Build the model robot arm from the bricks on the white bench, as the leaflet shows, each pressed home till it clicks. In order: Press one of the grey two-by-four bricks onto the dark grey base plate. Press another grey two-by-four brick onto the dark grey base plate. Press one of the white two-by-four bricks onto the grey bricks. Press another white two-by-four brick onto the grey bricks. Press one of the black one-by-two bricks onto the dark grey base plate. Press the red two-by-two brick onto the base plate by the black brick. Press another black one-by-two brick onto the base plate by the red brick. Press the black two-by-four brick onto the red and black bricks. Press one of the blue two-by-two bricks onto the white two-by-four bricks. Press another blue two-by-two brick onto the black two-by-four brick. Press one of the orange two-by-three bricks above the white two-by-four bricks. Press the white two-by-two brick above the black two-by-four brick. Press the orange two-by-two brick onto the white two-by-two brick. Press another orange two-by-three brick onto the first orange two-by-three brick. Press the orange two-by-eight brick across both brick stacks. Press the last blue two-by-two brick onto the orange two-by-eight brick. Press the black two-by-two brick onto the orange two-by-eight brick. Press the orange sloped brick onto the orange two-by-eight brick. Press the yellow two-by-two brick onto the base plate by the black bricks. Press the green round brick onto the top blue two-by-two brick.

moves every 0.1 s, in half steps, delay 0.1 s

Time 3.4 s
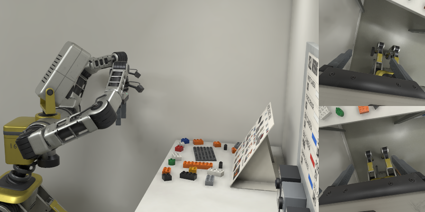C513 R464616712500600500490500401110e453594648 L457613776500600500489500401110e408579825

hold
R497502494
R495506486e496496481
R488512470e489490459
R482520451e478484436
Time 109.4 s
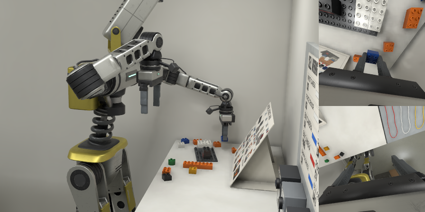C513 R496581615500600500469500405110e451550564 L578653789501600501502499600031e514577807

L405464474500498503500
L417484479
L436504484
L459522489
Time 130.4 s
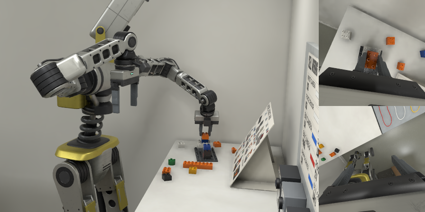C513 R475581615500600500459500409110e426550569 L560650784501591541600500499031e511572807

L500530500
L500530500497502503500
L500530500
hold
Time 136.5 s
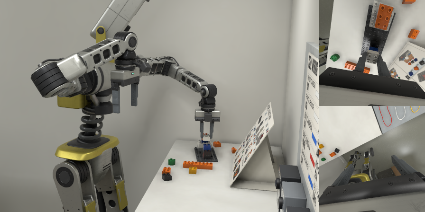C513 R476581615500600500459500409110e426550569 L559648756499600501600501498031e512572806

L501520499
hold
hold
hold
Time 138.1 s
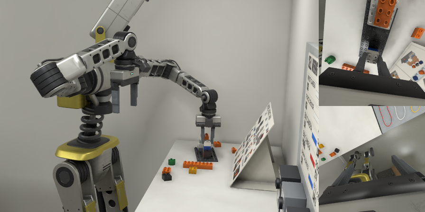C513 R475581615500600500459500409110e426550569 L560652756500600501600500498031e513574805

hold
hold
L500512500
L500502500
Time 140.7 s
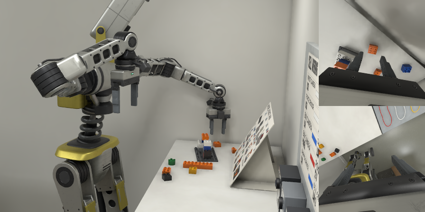C513 R475581615500600500459500409110e426550569 L578657803500600500598500521050e512574806

L501522499
hold
L500504500
hold
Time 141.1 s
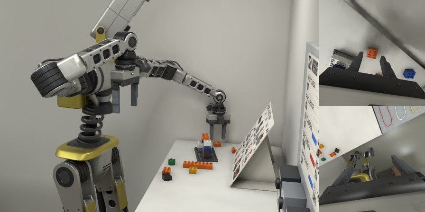C513 R475581615500600500459500409110e426550569 L578662804500600500598500521050e513575805

hold
L499514499
L499526499
L500530500
L500524500
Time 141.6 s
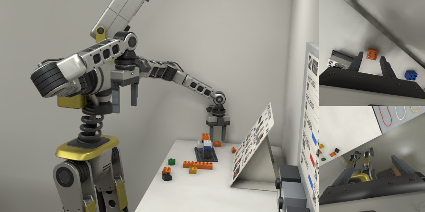C513 R475581615500600500459500409110e426550569 L578665804500600500598500521050e514577804

L500518500
L500510500
L500506500
hold
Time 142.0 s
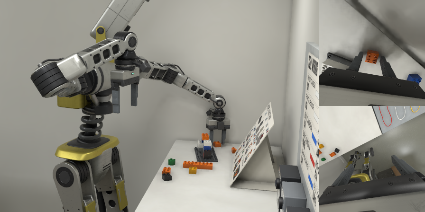C513 R475581615500600500459500409110e426550569 L578668803500600500598500521050e515579803

hold
L500500500500500500470
hold
hold
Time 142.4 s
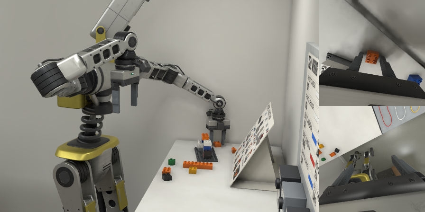C513 R475581615500600500459500409110e426550569 L578669804500600500598500521031e515579803

hold
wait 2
L500490500
L500476500
L499454499
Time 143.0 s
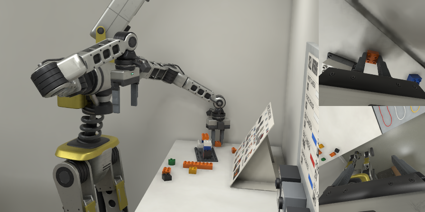C513 R476581615500600500459500409110e426550569 L578666803500600500598500521031e514577804

L497436494
L492424477500504500500
L485422454500508500500
L473430427499512501500
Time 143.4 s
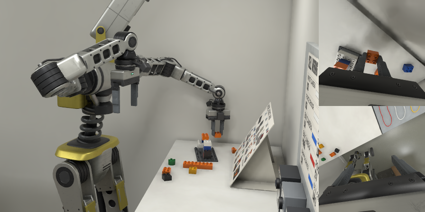C513 R475581615500600500459500409110e426550569 L576649797501600501599499517031e510569808

L465442407499514501500
L460456395499516501500
L457468389499518501500
L459478391499516501500
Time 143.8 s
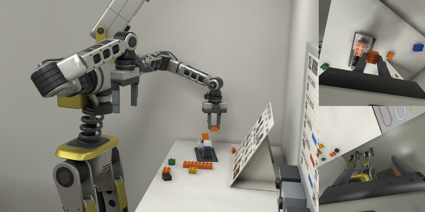C513 R475581615500600500459500409110e426550569 L567640774500600500600500505031e507564810

L463486398501512501500
L471498415500510500500
L475514435499506501500
L483528458
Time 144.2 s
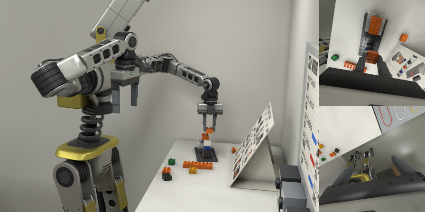C513 R475581615500600500459500409110e426550569 L561641758500600500600500499031e510568808

L491532478
L496526493500502500500
L500518497
hold
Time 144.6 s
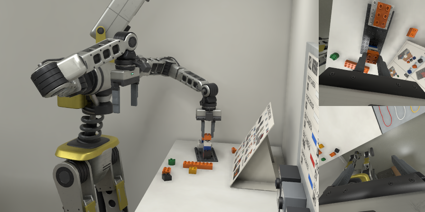C513 R475581615500600500459500409110e426550569 L560646756500600500600500498031e512571806

hold
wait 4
L500502503
L500504503
L500506500
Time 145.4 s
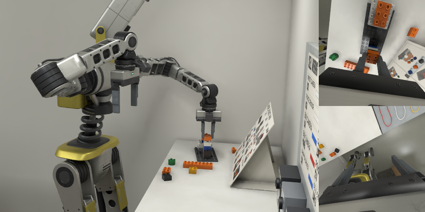C513 R475581615500600500459500409110e426550569 L560646756500600500600500498031e512571806

L500508500
L500510500
L500516500
L500522500
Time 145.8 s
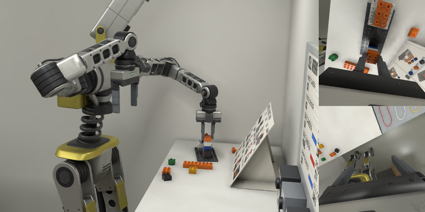C513 R475581615500600500459500409110e426550569 L560647756500600500600500498031e512572806

L500524500
hold
L499524501
hold
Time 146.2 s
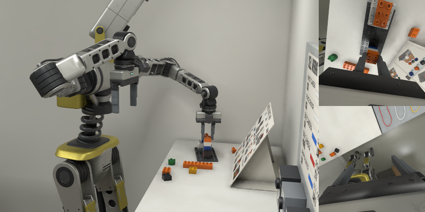C513 R475581615500600500459500409110e426550569 L560648756500600500600500498031e512572806

hold
L500512500
L500502500500500500500
L500500500
L500500500500500500519
hold
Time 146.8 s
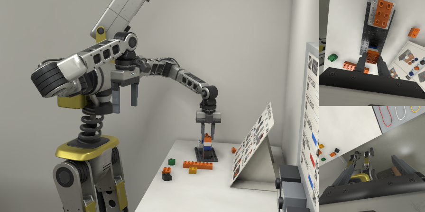C513 R476581615500600500459500409110e426550569 L560648756500600500600500498031e512572806

hold
hold
hold
hold
L500488500
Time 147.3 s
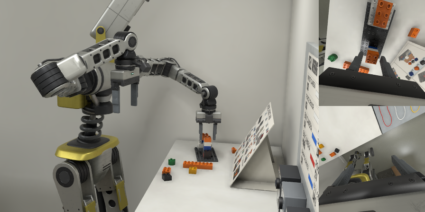C513 R475581615500600500459500409110e426550569 L560648756500600500600500498050e512572806

L497476497
L486460485
L471454469500502500500
L448468447500504500500
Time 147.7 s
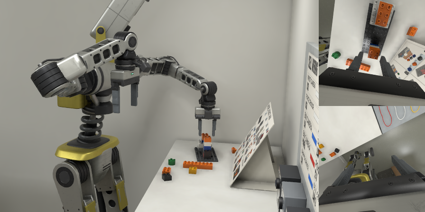C513 R475581615500600500459500409110e426550569 L557640753500600500600500498050e511569807

L429488427500506500500
L415510415500506503500
L410526409500508503500e534546472
L407536406500510500500e541560456
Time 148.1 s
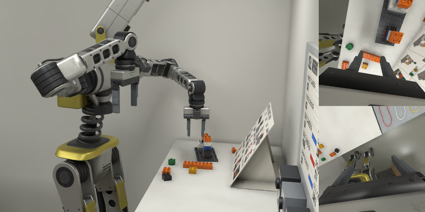C513 R475581615500600500459500409110e426550569 L540641736500600500600500493050e516576803

L409536408500510500500
L410540409500508500500
L415542415500508500500
L429544429499506501500
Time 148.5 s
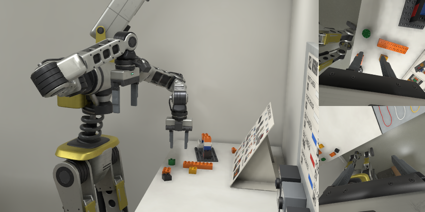C513 R475581615500600500459500409110e426550569 L519651715500600500599500486050e524593789

L448546447499504501500
L466546466
L479542481500502500500
L492530491
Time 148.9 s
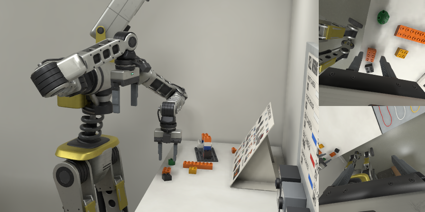C513 R475581615500600500459500409110e426550569 L512660708500600500599500484050e524604780

L497520497
hold
L501502501
hold
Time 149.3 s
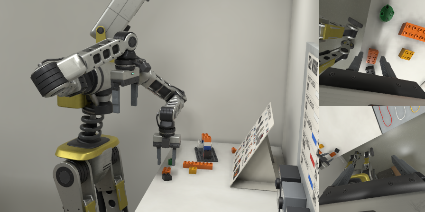C513 R475581615500600500459500409110e426550569 L512662708500600500599500484050e523605779

hold
L503514497
L504526493
L503530494
L501526499
